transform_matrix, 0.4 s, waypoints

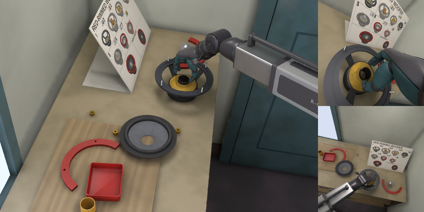R 677 -324 96, -1 0 -100, 90 -43 -1, 58, tips 15 11 122, 24 84 123, 6 84 123, -8 31 79, -18 32 71. Base. Camera 383 818 1059, 23 -68 -70, -92 -37 7
matrix: 0.432 0.902 -0.005 0.677 0.902 -0.432 0.001 -0.324 -0.002 -0.005 -1.000 0.096; gripper: 0.058; thumb: 0.015 0.011 0.122; index: 0.024 0.084 0.123; middle: 0.006 0.084 0.123; ring: -0.008 0.031 0.079; little: -0.018 0.032 0.071
base: 0.000 0.000 0.000

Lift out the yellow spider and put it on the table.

matrix: 0.433 0.901 -0.005 0.677 0.901 -0.433 0.000 -0.324 -0.002 -0.005 -1.000 0.065; thumb: 0.015 0.010 0.122; index: 0.024 0.085 0.123; ring: -0.009 0.031 0.078; little: -0.018 0.033 0.071
